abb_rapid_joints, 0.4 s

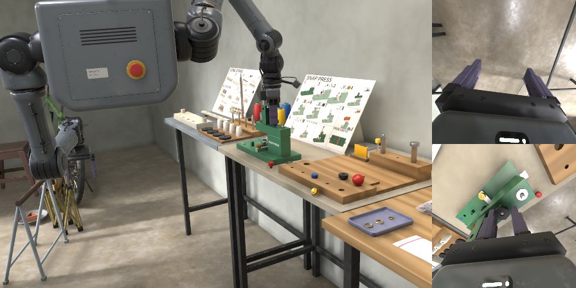R joints 135 16 126 125 28 12 63, 263 -530 949, 1 0 -100, -96 29 -1, 33. L joints 6 0 -4 95 3 -101 2, 469 221 759, 0 0 -100, 0 100 0, 94. Torso joints 418. Base. Camera -1126 -71 1268, 95 -16 -26, -18 -98 -7
T_ROB_R: MoveAbsJ [135.0,16.4,126.2,125.4,28.2,12.1,62.7], vmax, fine, tool0;
T_ROB_R: g_MoveTo 33.0;
T_ROB_L: MoveAbsJ [6.5,0.0,-4.3,94.9,2.6,-101.3,1.7], vmax, fine, tool0;
T_ROB_L: g_MoveTo 94.0;
Set_torso [418.1];
Set_base [0.0,0.0,0.0];

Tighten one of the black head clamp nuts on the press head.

T_ROB_R: MoveAbsJ [138.6,12.7,122.8,126.5,29.5,17.1,59.8], vmax, fine, tool0;
T_ROB_R: g_MoveTo 33.5;
T_ROB_L: MoveAbsJ [6.6,0.0,-4.3,94.7,2.6,-101.2,1.8], vmax, fine, tool0;
Set_base [0.0,-0.1,0.0];
